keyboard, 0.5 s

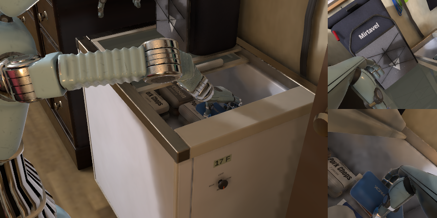R 182 860 1195, -9 100 -2, 76 8 65, 85, tips 17 38 130, 24 139 127, 6 139 127, -11 140 122, -28 134 106. L -152 553 1387, 15 99 -3, -92 13 -38, 108, tips 16 -23 126, 25 -155 127, 6 -155 127, -11 -156 122, -28 -156 103. Camera 1475, 0 57 82, 100 0 0

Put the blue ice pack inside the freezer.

R> d11 f18 s10 i1 q1 j1 x15
